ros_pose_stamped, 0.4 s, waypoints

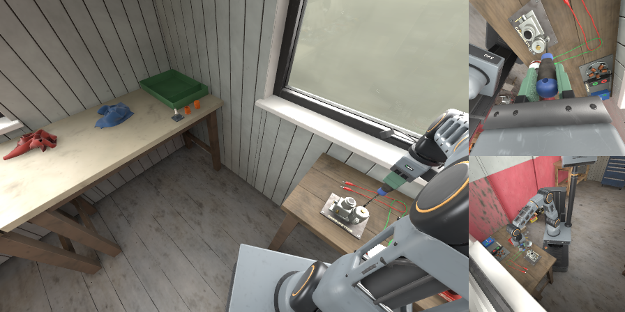R 395 -224 1042, -1 0 -100, 67 -74 0, 31. Base. Head 12 49. Camera 15 183 1476, 64 14 -75, 21 -98 0
pose: {position: {x: 0.3954, y: -0.2244, z: 1.0416}, orientation: {x: -0.934, y: -0.358, z: 0.003, w: 0.001}}
gripper: {position: 0.0309}
base: {forward: 0.0000, left: 0.0000, turn_left: 0.000}
head: {pan: 0.209, tilt: 0.855}

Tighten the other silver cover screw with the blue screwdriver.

pose: {position: {x: 0.3962, y: -0.2274, z: 1.0440}, orientation: {x: -0.999, y: -0.051, z: 0.002, w: 0.002}}
gripper: {position: 0.0216}
base: {forward: 0.0001, left: 0.0000, turn_left: 0.000}
